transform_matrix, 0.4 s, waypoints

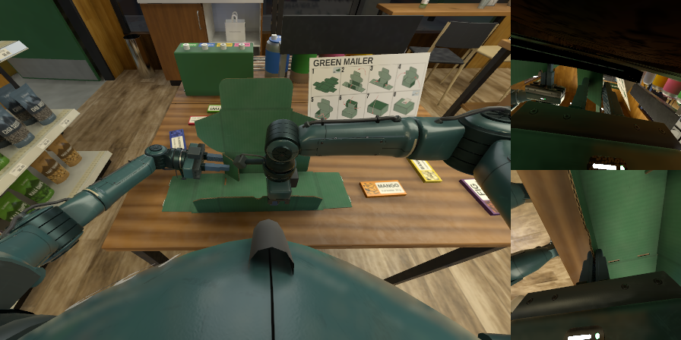R 380 -29 68, 1 0 -100, 100 8 1, 3. L 514 121 53, 6 -99 -15, 100 6 0, 25. Base. Head 3 50. Camera 105 5 516, 64 4 -77, 6 -100 0
right matrix: -0.077 0.997 0.013 0.380 0.997 0.077 0.001 -0.029 0.000 0.013 -1.000 0.068; gripper: 0.003
left matrix: -0.011 0.998 0.062 0.514 0.148 0.063 -0.987 0.121 -0.989 -0.001 -0.148 0.053; gripper: 0.025
base: 0.000 0.000 0.000
head: 0.057 0.875

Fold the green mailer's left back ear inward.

right matrix: -0.072 0.997 0.007 0.378 0.997 0.072 0.002 -0.031 0.001 0.007 -1.000 0.062; gripper: 0.000
left matrix: -0.011 0.998 0.063 0.512 0.148 0.064 -0.987 0.115 -0.989 -0.001 -0.148 0.053; gripper: 0.008
base: -0.001 0.000 0.000
head: 0.056 0.874
